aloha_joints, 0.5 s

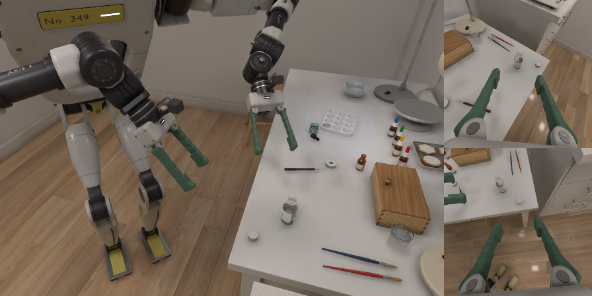R joints 110 6 -80 102 -72 -37 -52, 574 117 171, 44 44 -79, 71 -70 0, 75. L joints 79 85 -78 134 -7 -36 -95, 556 368 148, 79 -23 -57, -28 -96 0, 85. Torso joints 384. Camera 1101 -98 655, -71 39 -59, 48 88 1
[1.378, 1.484, -1.354, 2.342, -0.117, -0.623, -1.664, 0.69, 1.919, 0.110, -1.393, 1.784, -1.254, -0.650, -0.902, 0.61, 0.384]

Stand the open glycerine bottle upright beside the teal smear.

[1.382, 1.481, -1.350, 2.341, -0.131, -0.623, -1.655, 0.71, 1.919, 0.111, -1.393, 1.785, -1.255, -0.650, -0.902, 0.61, 0.384]
